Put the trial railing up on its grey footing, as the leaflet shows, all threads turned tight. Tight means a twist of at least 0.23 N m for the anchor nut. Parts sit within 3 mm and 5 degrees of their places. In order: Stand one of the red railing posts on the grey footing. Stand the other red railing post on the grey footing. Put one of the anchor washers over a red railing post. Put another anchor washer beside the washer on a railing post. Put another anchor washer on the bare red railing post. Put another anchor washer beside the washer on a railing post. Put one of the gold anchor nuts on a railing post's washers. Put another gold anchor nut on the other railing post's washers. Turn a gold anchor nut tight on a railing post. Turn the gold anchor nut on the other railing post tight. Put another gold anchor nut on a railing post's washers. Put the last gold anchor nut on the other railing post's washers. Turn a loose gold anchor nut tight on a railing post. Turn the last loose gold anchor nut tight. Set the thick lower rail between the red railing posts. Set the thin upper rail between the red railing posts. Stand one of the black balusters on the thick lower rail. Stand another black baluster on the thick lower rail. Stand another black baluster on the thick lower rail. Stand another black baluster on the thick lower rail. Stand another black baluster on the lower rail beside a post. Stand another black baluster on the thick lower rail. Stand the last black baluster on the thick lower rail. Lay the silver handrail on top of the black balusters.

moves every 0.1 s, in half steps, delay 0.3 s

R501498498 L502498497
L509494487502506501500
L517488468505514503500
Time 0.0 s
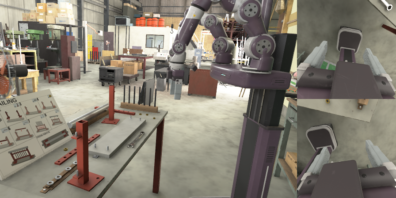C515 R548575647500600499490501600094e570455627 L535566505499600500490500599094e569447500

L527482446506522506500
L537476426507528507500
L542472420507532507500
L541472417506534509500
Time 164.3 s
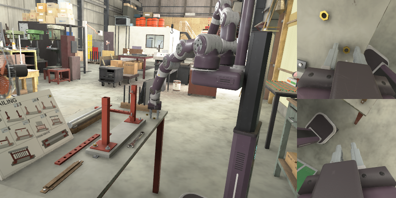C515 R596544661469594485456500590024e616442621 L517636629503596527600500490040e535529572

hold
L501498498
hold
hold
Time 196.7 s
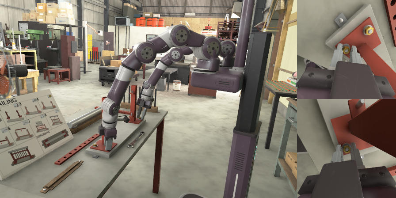C515 R492629601478596484405483528023e546519601 L457629489490596525450473582022e498514484

hold
R502498501498508499500 L502496501498508503500
R502498501488548492496 L502496501496548514500
R502498501478592486500 L502496501491590525500
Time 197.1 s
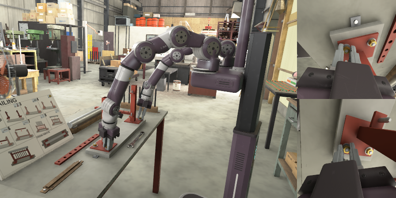C515 R492629601478596483404476488018e548520601 L457629489490596526420477556018e497514483

R502498501476608482500 L502496501489608531500
R504498501475610481500 L502496501489610531500
R504498501473610482500 L502498501487610530500
R504498501473610482500 L503498499487610530500
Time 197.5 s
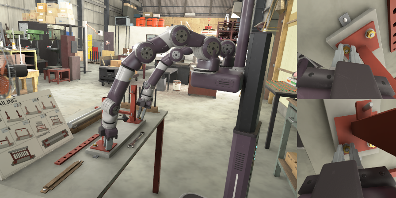C515 R492629601478596484408485536017e547519601 L457629489489596525458472586018e497514484

R504498501475612481500 L503498499487612530500
R504498501473610479500 L503498499487612530500
R503498499472610481500 L503498499489610531500
R503498499475602483510 L503498499488602528510
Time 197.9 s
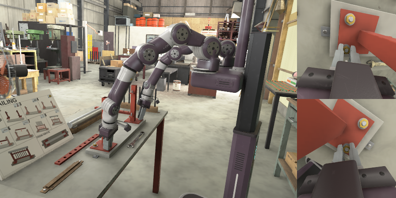C515 R492629601477596484457505590017e544517602 L457629489489596526533479592018e500516484

R503498499485564490505 L503498499492564519505
hold
L503498502500502500500
R503498499499500502500
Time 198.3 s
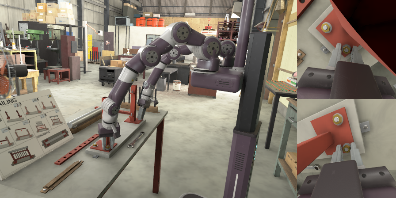C515 R492629601478596484544524586028e542516602 L457629489489596526595502531027e503518485

hold
R503498502500500500500
hold
hold
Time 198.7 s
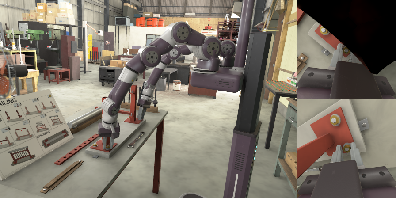C515 R492629601478596484548525584023e542516602 L457629489490596526596503527022e503518485

R503498499512452508500 L503496499503452488500
R503498499522404517500 L503496499509404475500
R503498499525390519500 L502498501512390472500
R502498501527390518500e506504499 L502498501513390470500
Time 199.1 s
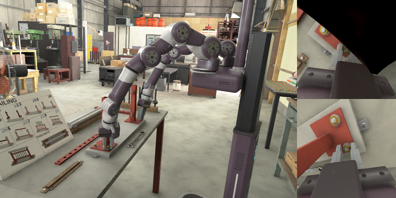C515 R492629601478596484543525587023e542516602 L457629489490596526594502533022e503518485

R502498501527390518500 L502496501513390470500
R503496499525388519500 L503496499511388469500
R504496501525388519500 L503498499510390471500
R502498501527390518500 L503498502512390472500
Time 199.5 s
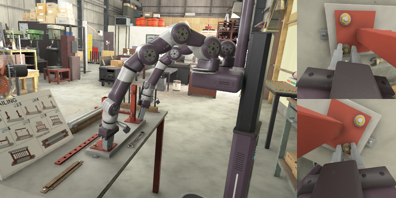C515 R492629601478596484471509595023e544517602 L457629489489596526547482587022e500516485

R503500499527392518500 L503496502512390472500
R503498499524398518492e506506499 L503498499512398472492e496498499
R503496499514438512500 L502498501508438484500
R502498501505480503500 L502496501
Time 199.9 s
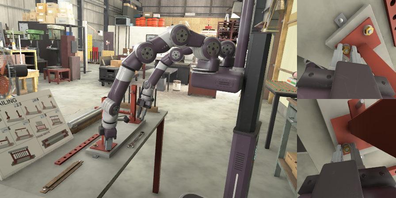C515 R492629601478596484405483528023e546519601 L457629489489596525450473582022e498514484

L502496501500498500500
R502498501498508499496 L502496501499508502500
R502498501488548492500 L502496501496548514500
R502498501478590486500 L502496501491592525500
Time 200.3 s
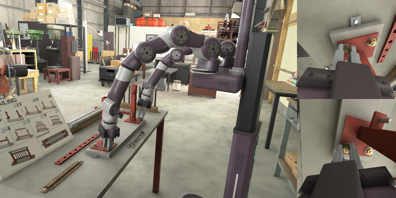C515 R492629601478596484404476488018e547519601 L457629489489596526420476556018e497514484

R502498501475608483500e496498499 L502496501489608531500e500502500
R503498502473610482500 L502496501489610531500
R504498501473610482500 L502496501487610530500
R504498501475612481500 L502496501487610530500
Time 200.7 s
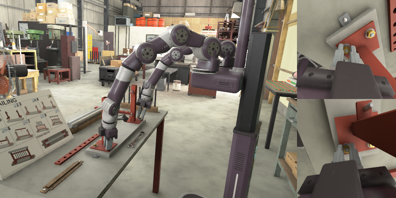C515 R492629601478596484408485536017e546519601 L457629489490596526458473587018e498515484

R504498501475610481500 L502496501489610531500
R504498501473610482500 L502496501489612531500
R504500501472610481500 L503498499487610530500
R504500498473602482510 L503498499488602528510
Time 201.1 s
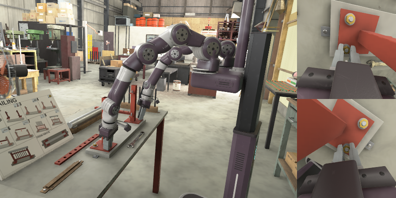C515 R492629601478596484468508594017e545517602 L457629489490596526544481588018e499515484

R504498498483564489505 L503498499493564517506
R502496501495522497500 L502498501498520506500
L504500501499502502500
R502498501501492503500 L504498501501492498500
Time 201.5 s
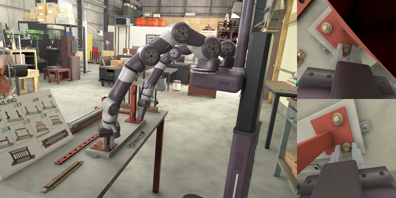C515 R492629601478596484539524589028e543516602 L457629489490596526593500536022e502517485

R503498499511450509500 L503496502506452487500
R503498499521408516500 L502496501508410477500
R503498499527394518500 L502498501510392471500
R502498501525390519500 L502498501513390470500
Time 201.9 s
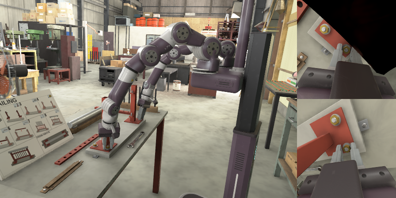C515 R492629601478596483541525588023e543516602 L457629489489596526594501535023e502517485

R502498501525390519500e500502500 L503496499512390472500e495498497
R504498501527390518500 L504498501510390471500e488494497
R504498501527388518500 L502498501513390470500
R502498501525390519500 L502496501513390470500
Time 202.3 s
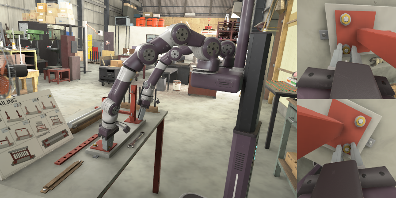C515 R492629601478596483460507591023e545518602 L457629489489596526536480591023e500516484

R502498501525390519500 L503496499513390470500
R504498501524398518492 L503498499511398473491
R503496499514436512500 L502498501507436483500
hold
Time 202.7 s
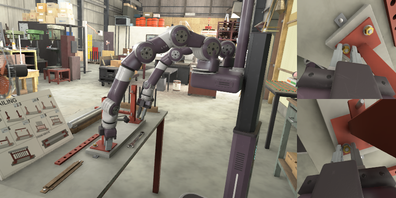C515 R492629601478596484406483528023e546518601 L457629489490596526451473583023e497514484

R502498501502498501500 L503498502500498500500
R502498501498508499496 L503498502498508503500
R502498501488548492500 L503498502496548514500
R502498501478592486500 L503498502492590523500
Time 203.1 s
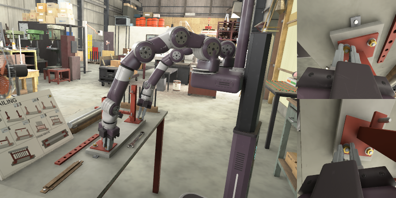C515 R492629601478596483404476488018e547520601 L457629488490596526420477556018e496513483

R502498501475610483500 L503498502490610529500
R503498502476608482500 L503498502489610531500
R504498501475610481500 L502496501487610530500
R504498501473610482500 L502496501487612530500
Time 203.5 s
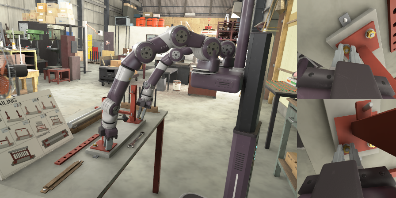C515 R492629601478596483408485537017e546519601 L457629489490596526458472586018e497514484

R504498501473612482500 L502496501489612531500
R504498501472610481500 L502496501489610531500
R503498499472610481500 L502498501487612530500
R503498499475602483510 L502498501488602528510
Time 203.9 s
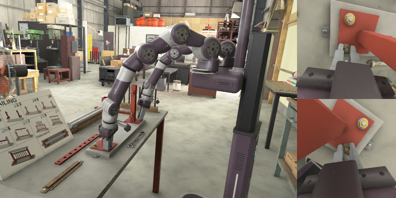C515 R492629601477596484467508594017e544517602 L457629489490596526544481588017e499515484

R504498498483564489505 L502498501495564518506
R504498498493522496500 L503498499
R502498501 L503498499499502502500
R502498501501492503500 L503496499500492500500
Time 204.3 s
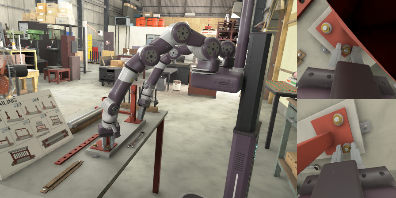C515 R492629601478596484544524586028e542516602 L457629489490596526595502531025e502517485

R502498501511452509500 L502496501503452488500
R504498501521410516500 L502498501509408475500
R503498499525392519500 L504498501513390470500
R502498501527390518500 L504498501512390472500
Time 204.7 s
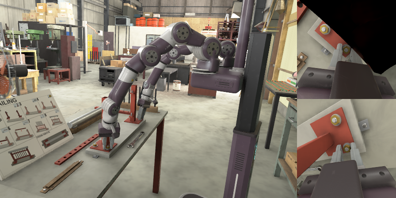C515 R492629601478596484541524588023e542516602 L457629489489596526594501534023e503517485

R502498501527388518500 L502496501512390472500
R504498501525388519500 L502496501513390470500
R504498501525392519500 L503498499513390470500
R503496499525390519500 L503498499511388469500
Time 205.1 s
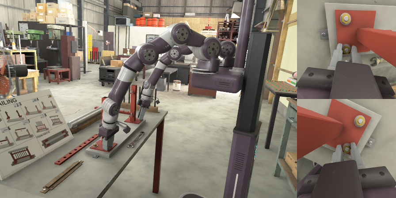C515 R492629601478596484460506591023e544517602 L457629489489596526536480591023e500516484

R503498499527390518500 L502498501510392471500
R502498501525396517492 L503498502511398473491
R503498499514436512500 L502496501508436484500
R502498501504480505500 L502496501503478495500
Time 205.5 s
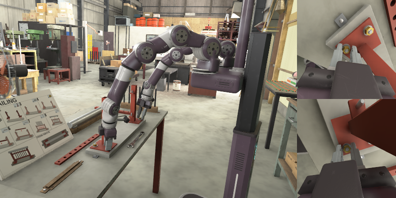C515 R492629601478596484406483529023e547519601 L457629489490596525451473583023e498514484

hold
R502498501500502500496
hold
hold
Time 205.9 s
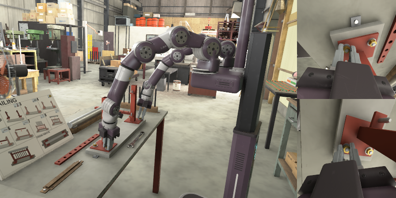C515 R492629601478596483404476488018e548520601 L457629489489596526420477555018e496514483

R502498501490548493500 L502496501496548514500
R502498501478594486500 L502496501489596527500
R502498501473610482500 L502496501489610531500
R503498502475610481500 L502496501489610531500
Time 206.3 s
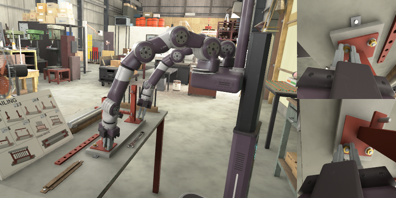C515 R492629601478596484403477494017e548520601 L457629489489596526424476560017e496514483

R503498502475612481500 L502496501487612530500
R504500501473612482500 L502496501487612530500
R504500501473610482500 L502496501489612531500
R504498501472612481500 L502498501489612531500
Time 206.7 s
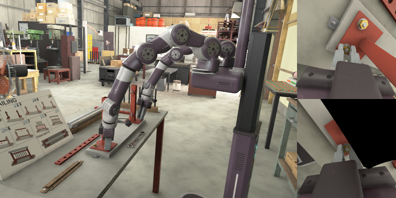C515 R492629601478596484431496572017e546518601 L457629489489596526501474597018e499515484

R503498499472612481500 L502498501487610530500
R504498498475602483510 L502498501488602528510
R504498498483562489505 L502498501493564517506
R502498501493520496500 L503500499498520506500
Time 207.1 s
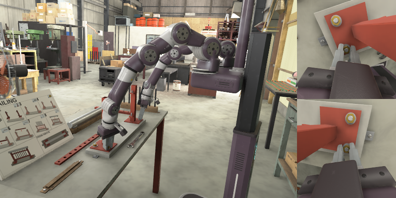C515 R492629601477596484510519598017e544517602 L457629489490596526578492562017e501517485

hold
R503498499503492502500 L503498502501492498500
R503498499511452509500 L503496502505452489500
R503498499521408516500 L503498499508408477500
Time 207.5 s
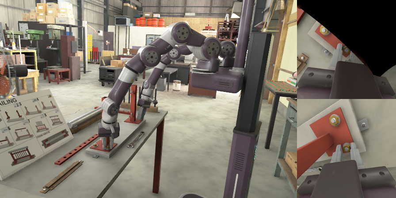C515 R492629601478596483548525584022e543516602 L457629489490596526596503527023e503518485

R502498501525392519500 L503496499512392472500
R502498501525390519500 L503498502513390470500
R502498501527390518500 L502498501511388469500
R502496501527388518500 L502496501511388469500
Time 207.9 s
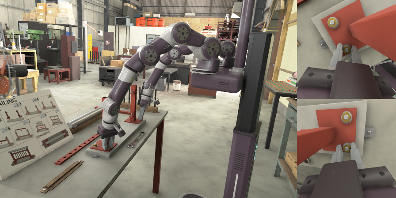C515 R492629601478596484502517598022e544517602 L457629489489596525573490568023e502517485

R503498499525388519500 L503496499512390472500
R504498501525388519500 L503498499512390472500
R504498501525390519500e506506499 L502498501513390470500
R503498499524398518492 L503498502512396472491
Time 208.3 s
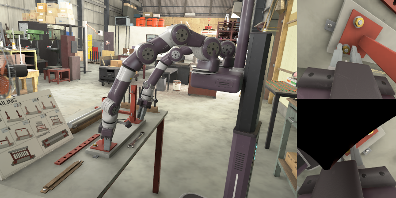C515 R492629601478596484425494566022e546519601 L457629489490596525493474596023e499515484

R502498501515438510500 L504496501507436483500
R502498501505478503500 L502496501
hold
R502498501497508501500 L502496501499508504500
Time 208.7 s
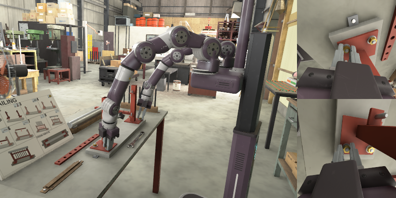C515 R492629601478596483403477499019e548520601 L457629489490596525427476563018e497514484

R502498501490548493496 L502496501496548514500
R502498501481592485500 L502496501491590525500
R502498501475608483500 L502496501490606529500
R502498501473610482500 L502496501489610531500
